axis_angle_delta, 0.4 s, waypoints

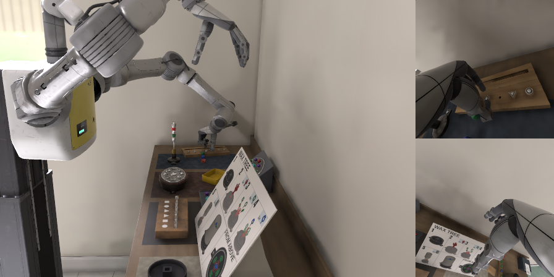R 557 -153 1358, 0 0 -100, 100 0 0, 104, tips 9 -10 133, 25 112 135, 7 113 135, -11 113 131. L 492 638 833, -7 10 -99, 65 -75 -12, 12, tips 16 -31 122, 18 -71 124, 7 -47 80, -11 -43 71. Base. Camera 585 -1156 1468, -5 95 -31, 100 6 2

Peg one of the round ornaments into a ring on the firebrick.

right position: 0.0 0.0 0.0; rotation: 1.00 0.04 0.04 0.1; thumb: 0.0 0.0 0.0
left position: 0.0 0.0 -0.8; gripper: 1.2; thumb: 0.0 0.0 0.0; index: 0.0 0.0 0.0; middle: 0.0 0.0 0.0; ring: 0.0 0.0 0.0
base: 0.0 0.0 0.0
